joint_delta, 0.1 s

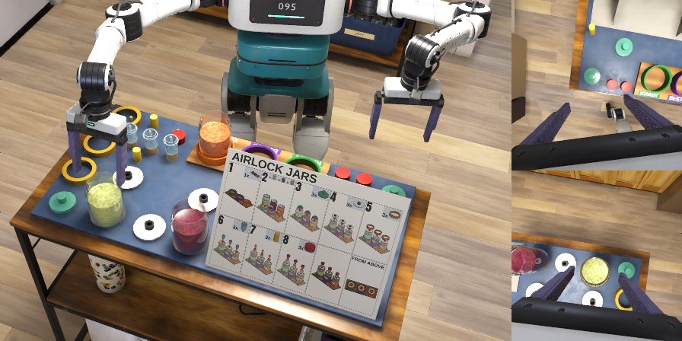R joints 99 38 -85 41 -97 91 -160, 649 -436 175, 20 -6 -98, -30 -95 0, 106. L joints 108 52 -92 92 102 -102 41, 481 299 197, 0 0 -100, 0 -100 0, 128. Torso joints 378. Base. Camera 1689 -67 1318, -69 0 -73, -4 100 4

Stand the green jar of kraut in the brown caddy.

R495503499508498491505500 B500500500
